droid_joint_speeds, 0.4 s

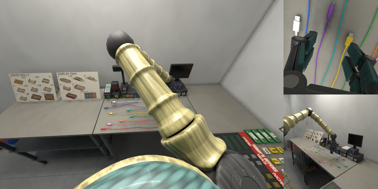R joints 114 -10 -49 111 75 -46 30, 599 -533 100, -2 -5 -100, -90 43 0, 61. Torso joints 726. Base. Head -27 42. Camera 125 -39 762, 66 -34 -67, -46 -89 0

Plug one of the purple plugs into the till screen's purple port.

[-0.06, 0.18, -0.03, -0.10, 0.01, 0.04, -0.08, 0.45, 0.003, 0.000, 0.000, 0.000, 0.00, 0.00]
